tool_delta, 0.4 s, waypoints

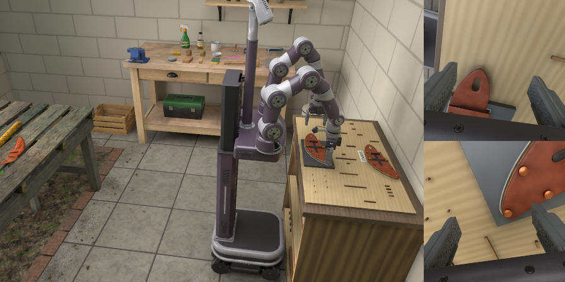R 601 1012 1484, 1 100 2, 32 -2 95, 94. L 620 1008 1826, 0 100 0, 100 0 -5, 94. Base. Camera 1097, 0 53 85, 100 -1 0

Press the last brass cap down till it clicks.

R483406496502500500500 L500500500 B500500500
